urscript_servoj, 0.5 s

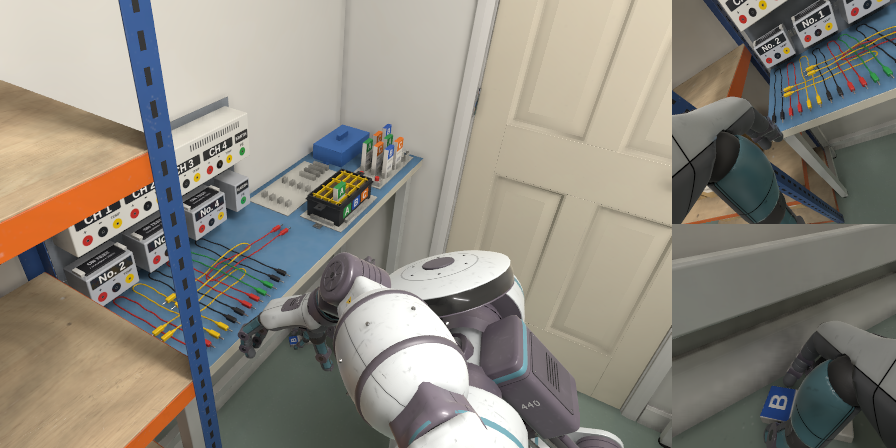R joints 53 22 17 52 41 -17 29, 770 -630 19, 53 30 -79, 48 -88 0, 34, tips 22 20 153, 22 95 155, 9 54 92. L joints 58 134 40 141 120 -64 69, 496 153 916, 0 0 -100, -100 0 0, 119, tips 21 14 152, 30 -130 154, 6 -130 154. Torso joints 24. Base. Camera 273 730 1651, 20 -79 -58, -96 -28 4
servoj([0.9293, 0.3849, 0.2996, 0.9131, 0.7070, -0.2917, 0.5057]) # right
rq_move(183) # right
set_thumb([0.022, 0.020, 0.153]) # right
set_index([0.022, 0.095, 0.155]) # right
set_middle([0.009, 0.054, 0.092]) # right
servoj([1.0142, 2.3385, 0.6946, 2.4547, 2.0911, -1.1190, 1.1996]) # left
rq_move(0) # left
set_thumb([0.021, 0.014, 0.152]) # left
set_index([0.030, -0.130, 0.154]) # left
set_middle([0.006, -0.130, 0.154]) # left
set_torso([0.024])
set_base([0.000, 0.000, 0.0000])

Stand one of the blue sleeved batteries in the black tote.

servoj([0.9326, 0.3841, 0.2974, 0.9059, 0.7069, -0.2867, 0.5035]) # right
rq_move(228) # right
set_thumb([0.021, 0.027, 0.153]) # right
set_index([0.023, 0.087, 0.155]) # right
servoj([1.0129, 2.3396, 0.6948, 2.4542, 2.0910, -1.1183, 1.1997]) # left
set_thumb([0.021, 0.013, 0.152]) # left
set_base([0.000, 0.000, 0.0001])
